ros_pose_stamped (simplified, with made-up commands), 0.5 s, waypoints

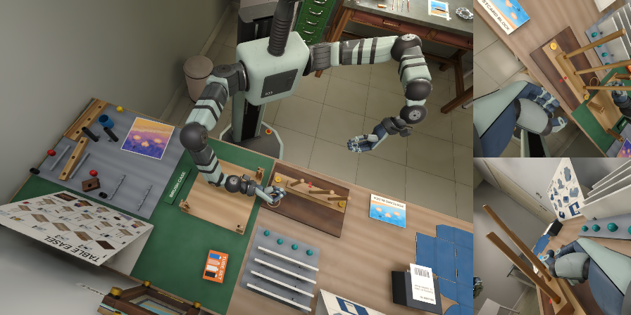R 524 -127 135, -4 99 16, 97 8 -22, 0, tips 30 55 86, 17 35 54, 5 34 54, -8 32 49. L 474 140 244, -32 -91 -28, -39 -14 91, 20, tips 12 -23 105, 18 -55 105, 4 -55 105, -10 -56 102. Base. Camera 687 -414 962, -38 17 -91, 34 94 3
right_pose: {position: {x: 0.5240, y: -0.1266, z: 0.1350}, orientation: {x: -0.497, y: -0.416, z: -0.463, w: 0.605}}
right_gripper: {position: 0.0000}
right_thumb: {thumb_x: 0.0296, thumb_y: 0.0552, thumb_z: 0.0860}
right_index: {index_x: 0.0172, index_y: 0.0350, index_z: 0.0537}
right_middle: {middle_x: 0.0047, middle_y: 0.0341, middle_z: 0.0541}
right_ring: {ring_x: -0.0079, ring_y: 0.0317, ring_z: 0.0495}
left_pose: {position: {x: 0.4743, y: 0.1399, z: 0.2441}, orientation: {x: 0.755, y: -0.260, z: -0.002, w: 0.602}}
left_gripper: {position: 0.0196}
left_thumb: {thumb_x: 0.0124, thumb_y: -0.0232, thumb_z: 0.1045}
left_index: {index_x: 0.0176, index_y: -0.0554, index_z: 0.1051}
left_middle: {middle_x: 0.0035, middle_y: -0.0554, middle_z: 0.1048}
left_ring: {ring_x: -0.0104, ring_y: -0.0559, ring_z: 0.1022}
base: {forward: 0.0000, left: 0.0000, turn_left: 0.000}

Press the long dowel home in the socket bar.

right_pose: {position: {x: 0.5424, y: -0.1335, z: 0.1855}, orientation: {x: -0.561, y: -0.509, z: -0.383, w: 0.529}}
right_thumb: {thumb_x: 0.0289, thumb_y: 0.0549, thumb_z: 0.0853}
right_index: {index_x: 0.0170, index_y: 0.0351, index_z: 0.0540}
right_middle: {middle_x: 0.0047, middle_y: 0.0341, middle_z: 0.0538}
right_ring: {ring_x: -0.0079, ring_y: 0.0317, ring_z: 0.0493}
left_pose: {position: {x: 0.4740, y: 0.1398, z: 0.2443}, orientation: {x: 0.755, y: -0.260, z: -0.002, w: 0.602}}
left_gripper: {position: 0.0191}
left_thumb: {thumb_x: 0.0123, thumb_y: -0.0232, thumb_z: 0.1045}
left_index: {index_x: 0.0176, index_y: -0.0556, index_z: 0.1051}
left_middle: {middle_x: 0.0035, middle_y: -0.0547, middle_z: 0.1049}
left_ring: {ring_x: -0.0105, ring_y: -0.0557, ring_z: 0.1022}
base: {forward: -0.0001, left: -0.0002, turn_left: 0.000}
